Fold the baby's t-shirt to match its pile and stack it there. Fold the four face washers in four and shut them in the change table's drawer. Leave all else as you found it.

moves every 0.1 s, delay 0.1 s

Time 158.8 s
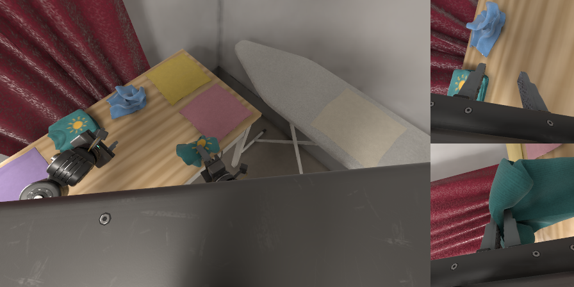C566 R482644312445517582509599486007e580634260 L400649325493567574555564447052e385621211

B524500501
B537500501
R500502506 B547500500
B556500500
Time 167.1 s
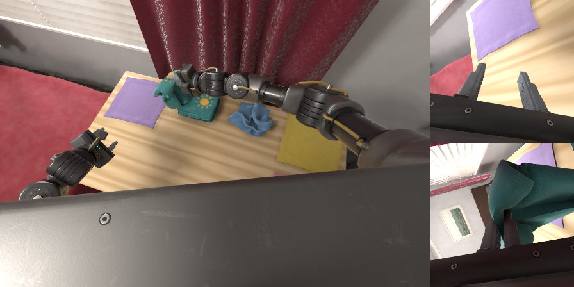C566 R452637382417538541534593484007e566599322 L400649325493567574555564447052e385621211

R488506525499488498500
R489505523499489498500
R493502515500493499500
R498501506500497499500
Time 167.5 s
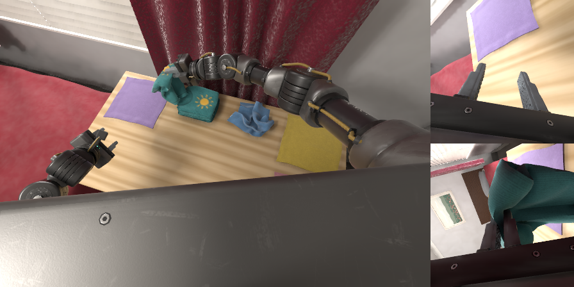C566 R448639391412540527538592488007e551590328 L400649325493567574555564447052e385621210

R501501500
hold
hold
hold
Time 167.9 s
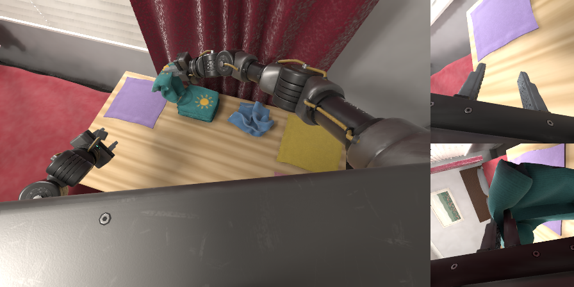C566 R447639392412540525539591489007e547588328 L400649325493567574555564447052e385621211

hold
hold
hold
hold
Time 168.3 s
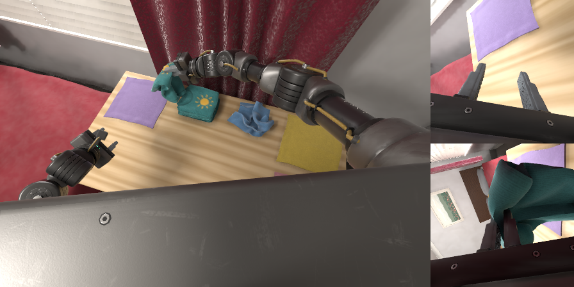C566 R448639392412541526539591489007e547588328 L400649325493567574556564447052e385621211

hold
hold
hold
hold
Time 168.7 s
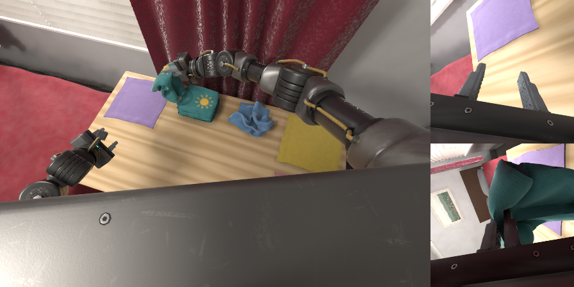C566 R447639392412541526539591489007e547588328 L400649325493567574555564447052e385621211

hold
hold
hold
hold
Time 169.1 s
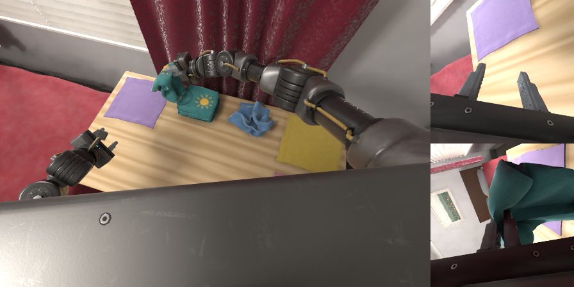C566 R447639392412541526539591489007e547588328 L400649325493567574555564447052e385621211

hold
R492500502501501502500
R485500505501503504500
R481501505502503504500
R483501504502503504500
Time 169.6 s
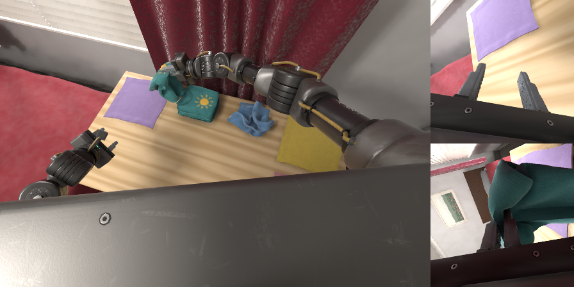C566 R444639393412537528535593488007e543588327 L400649325493567574555564447052e385621211

R488502503502503504500
R493503502501504505500
R497507502
R499512501
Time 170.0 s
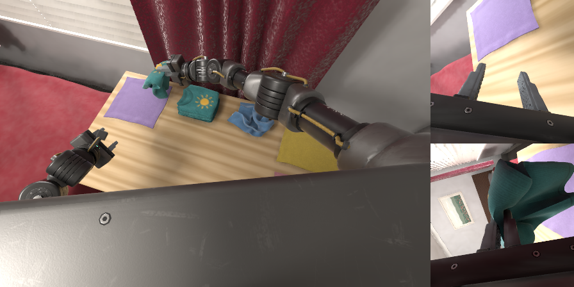C566 R439640394411531533529595489007e535590324 L400649325493567574556564447052e385621211

R499515500501500500500
R500515499e472498489
R501511499e476498490
R503505500500499499500e484497493
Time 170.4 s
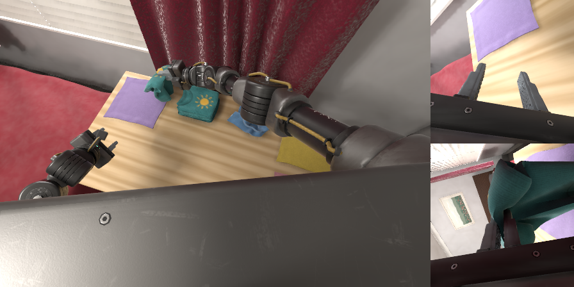C566 R439646394411531533529595489007e526590320 L400649325493567574556564447052e385621211

R506502500500499498500e490495499
R507503499499499498500e497494502
R509506497e512499506
R511504495499499499500
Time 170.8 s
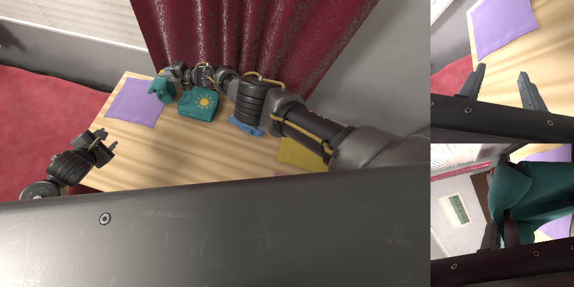C566 R441648394411533531531594489007e521588319 L400649325493567574556564447052e385621211

R514500495500498499500
R517497496500497498500
R519500495
R520500494500498499500
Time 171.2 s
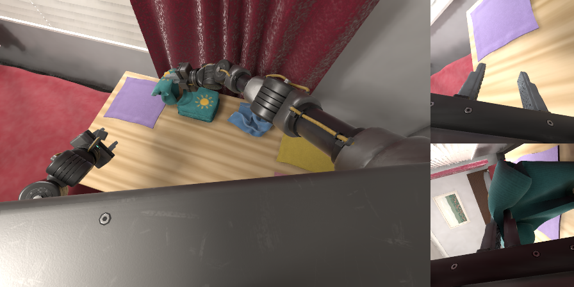C566 R447648392411535530533594489007e534593322 L400649325493567574555564447052e385621210

R521501493500498499500
R522500493500498499500
R524500493500498498500
R524500493
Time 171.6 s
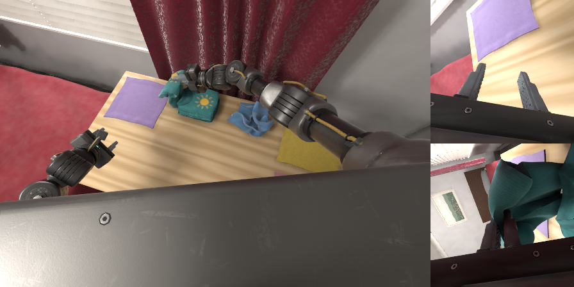C566 R456649390411536528535593489007e548599321 L400649325493567574556564447052e385621211

R516499495
hold
hold
hold
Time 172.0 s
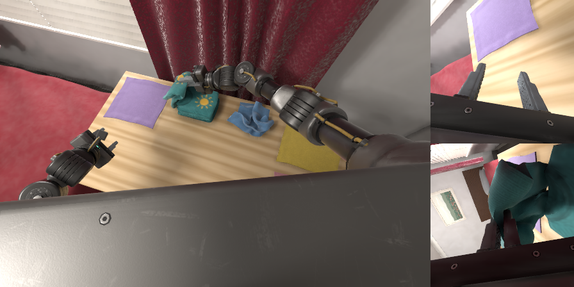C566 R461649388411537527536593490007e556602320 L400649325493567574555564447052e385621211

hold
R501500500
hold
hold
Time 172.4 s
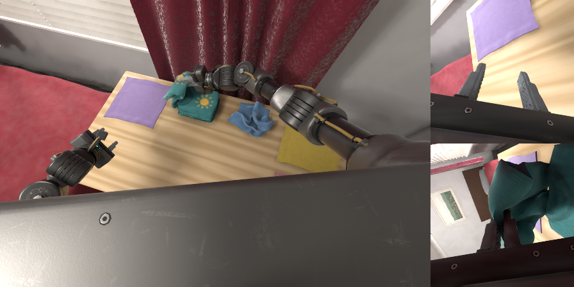C566 R461649388411537527536593490007e556602320 L400649325493567574555564447052e385621211

hold
R500500501
hold
hold
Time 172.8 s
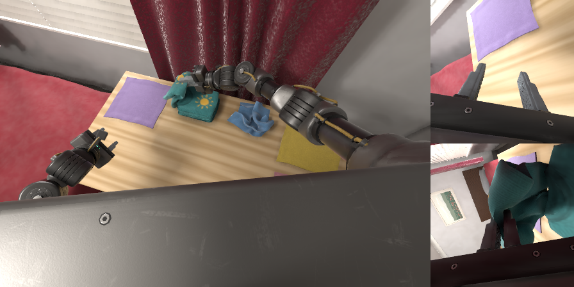C566 R461649388411537527536593490007e556602320 L400649325493567574556564447052e385621211

hold
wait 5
R507502498499499499500
R513505496
R516507495500500499500
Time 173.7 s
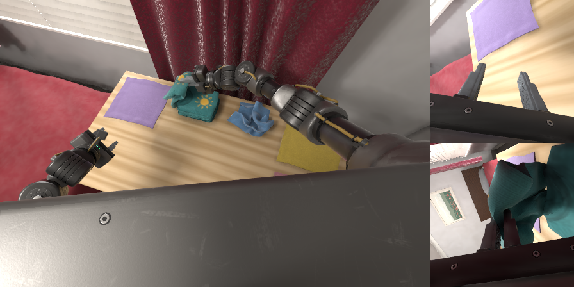C566 R463649388411538526537592489007e556601320 L400649325493567574556564447052e385621211

R515507494500500499500
R515507495500500498500
R515507495
R514508496499500498500
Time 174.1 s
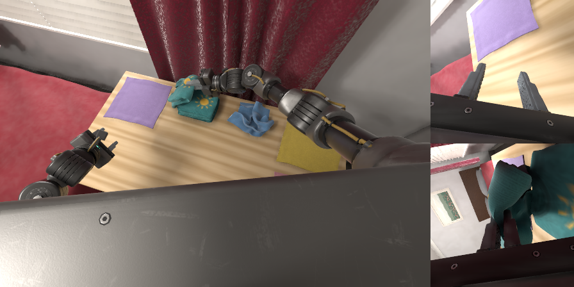C566 R468652386412540526538592489007e562604318 L400649325493567574555564447052e385621211

R513507496
R514508496500500498500
R514508496
R512508496500500498500
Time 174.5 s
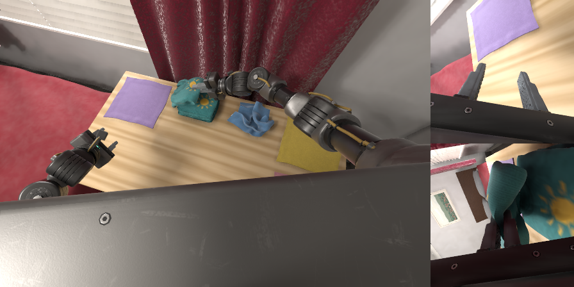C566 R474655384413542526540591488007e567605317 L400649325493567574555564447052e385621211

R513509497499500498500
R512509496499500497500
R512510496
R511510496499499497500
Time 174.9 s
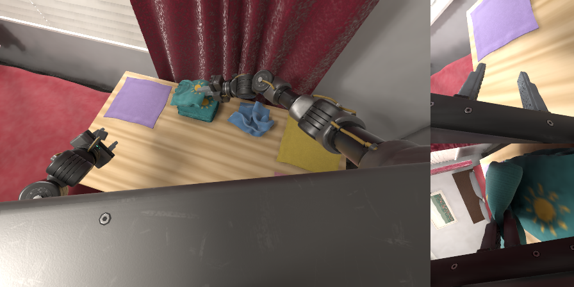C566 R479659383414544526543590488007e570607315 L400649325493567574555564447052e385621211

R512510497
R510508497499500497500
R509509497
R508508497500500498500
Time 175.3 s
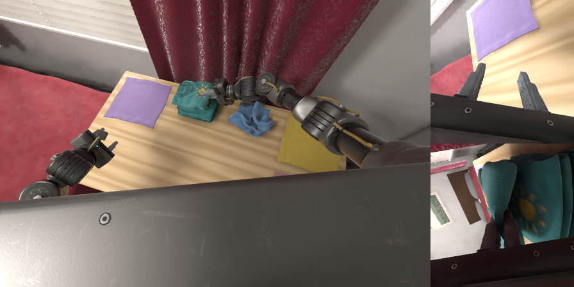C566 R483663381416548525546588486007e572607314 L400649325493567574555564447052e385621211

R509507498500500498500
R508506498499500498500
R507506498499500498500
R506506498500500498500
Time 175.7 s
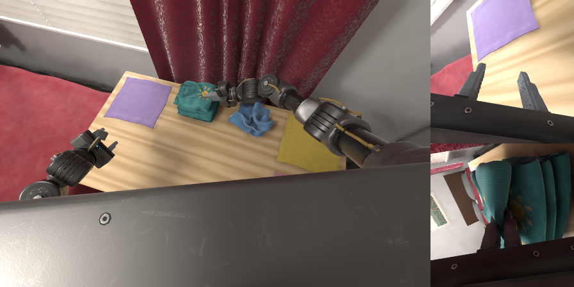C566 R486666381417550524548587486007e574607314 L400649325493567574555564447052e385621211

R506505498500500498500
hold
hold
hold
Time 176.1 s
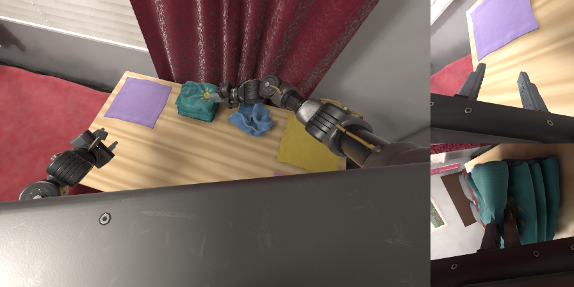C566 R488667380418551524549586486007e575608313 L400649325493567574555564447052e385621211

hold
hold
hold
R499500500
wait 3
R501501498
R502503497
R502504497
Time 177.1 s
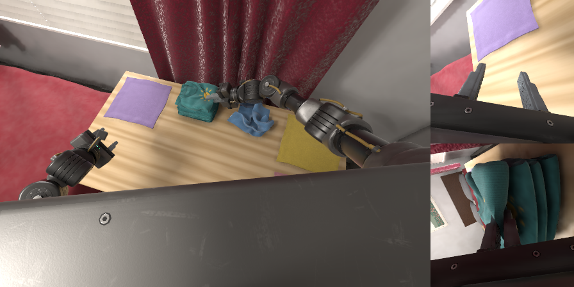C566 R488667380418551524549586486007e575608313 L400649325493567574555564447052e385621211

R502504497
R502504497
R503504497
hold
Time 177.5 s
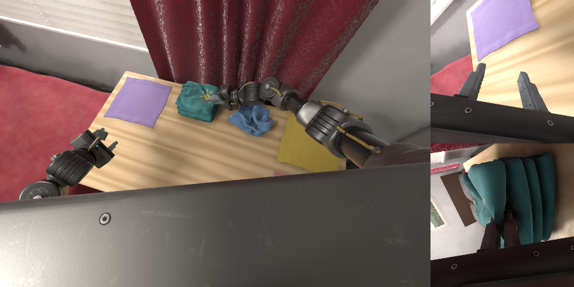C566 R489669379418551524549586486007e576609312 L400649325493567574555564447052e385621211

hold
hold
hold
R499499500500500499505
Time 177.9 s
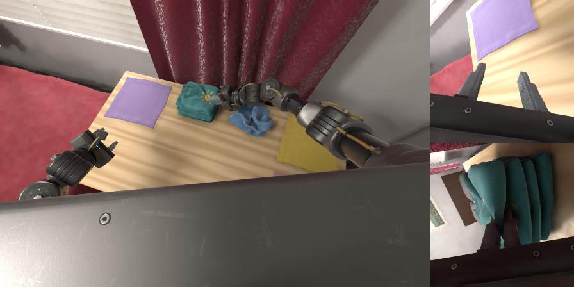C566 R489669378417551524549586486007e576609312 L400649325493567574555564447052e385621211

R497497501500500499516
R496495501
R497497501499500500513
R497496501
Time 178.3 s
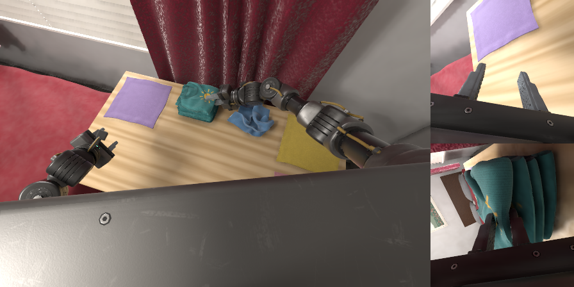C566 R488668379418551525549586486029e576609312 L400649325493567574555564447052e385621211

R499498500
R501498500
R503498499
R506498498
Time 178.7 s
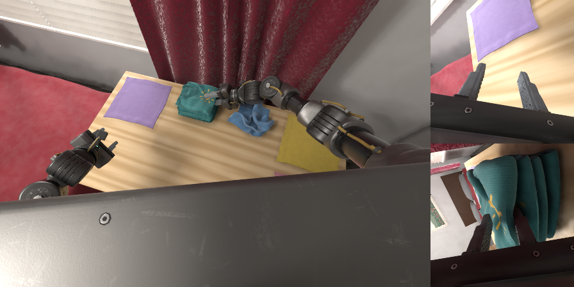C566 R488667379418551524549586485033e576609312 L400649325493567574556564447052e385621211

R510498497
R513498497
R514499496
R515499496
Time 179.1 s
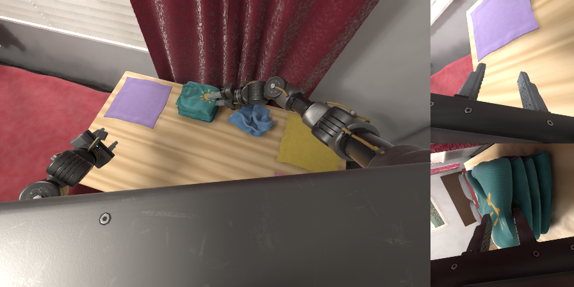C566 R492666377418551524549586485034e580609311 L400649325493567574555564447052e385621211

R515499495
R515498496e516497497
R514498495
R514496495501501500500
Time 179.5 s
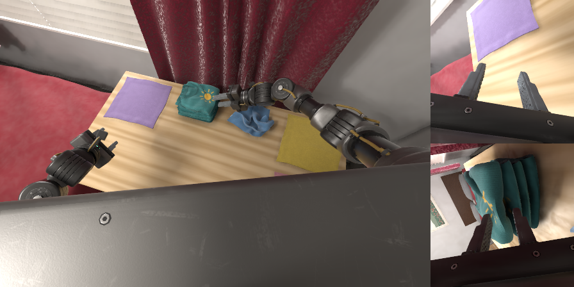C566 R498666376418551524549586485034e586609309 L400649325493567574555564447052e385621211

R513495494500503500500
R514493492500505500500
R513491490500505500500
R513489487500505500500
